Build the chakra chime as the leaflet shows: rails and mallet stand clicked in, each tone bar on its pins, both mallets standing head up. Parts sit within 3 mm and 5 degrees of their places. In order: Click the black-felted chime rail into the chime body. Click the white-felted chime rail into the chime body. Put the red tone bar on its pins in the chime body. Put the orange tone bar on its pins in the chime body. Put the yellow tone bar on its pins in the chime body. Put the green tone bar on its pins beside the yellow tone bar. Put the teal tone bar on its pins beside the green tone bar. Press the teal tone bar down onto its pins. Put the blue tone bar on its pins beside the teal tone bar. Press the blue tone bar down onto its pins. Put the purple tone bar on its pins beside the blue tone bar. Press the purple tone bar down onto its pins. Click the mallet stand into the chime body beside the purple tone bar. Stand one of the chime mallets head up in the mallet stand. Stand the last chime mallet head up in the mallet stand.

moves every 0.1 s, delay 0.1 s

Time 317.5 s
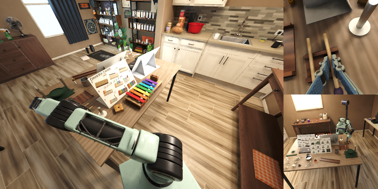C545 R376664360526589537582500442010e432571297

R502479501503505501500
R505470502504509502500
R511460503506512504500
R517457505507515505500
R524457508509518506500
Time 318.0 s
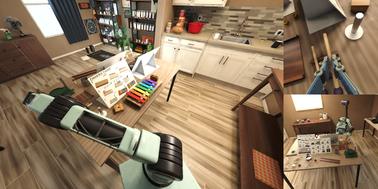C545 R379648361527587540572509431010e435557293

R530462511509519506500
R536467513510519506500
R541471515510519506500e514469485
R543476516510519507500
R545480517511519507500
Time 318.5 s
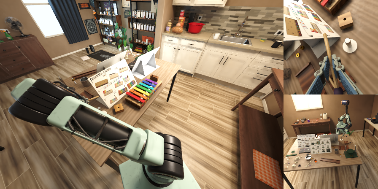C545 R398629368531583546541531414010e444538285

R547485518511518507500
R548487518511518507500
R548488518511518508500
R547490519511518508500
R547491520511517508500e507491492
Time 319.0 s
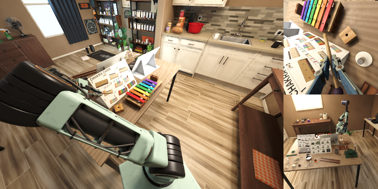C545 R425621378535578551504553415010e451527281

R547491522512517509500
R546491523512517509500
R546491525512516509500
R544492526512516509500
R544491527512516509500
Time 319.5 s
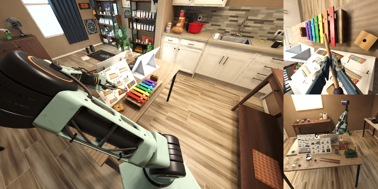C545 R448617389539573556472567431010e454524279

R543491529513516509500
R542491531513515510500
R540491531513515511500
R540491533513514511500
R539491535514514511500
